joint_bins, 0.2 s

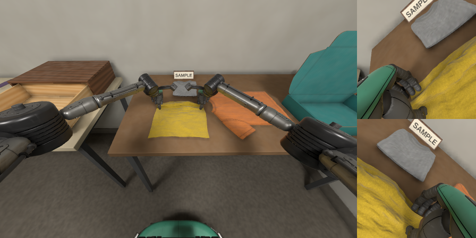R joints 76 25 -68 65 42 -62 43, 701 -128 15, 0 1 -100, 100 -1 0, 29, tips 15 25 124, 21 69 125, 5 68 125, -13 69 121, -28 71 109. L joints 86 23 -86 63 51 -57 50, 703 106 15, 0 0 -100, -100 0 0, 30, tips 15 -25 124, 21 -70 125, 4 -70 125, -12 -68 122, -28 -72 110. Torso joints 203. Base. Head 0 36. Camera 161 0 452, 70 0 -71, 0 -100 0

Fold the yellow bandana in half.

128 129 128 129 128 128 129 0 130 148 120 127 115 124 128 122 126 128 124 128 128 124 128 128 129 128 130 128 128 129 0 130 107 119 127 140 124 128 136 126 128 130 128 128 130 128 128 128 128 128 128 128
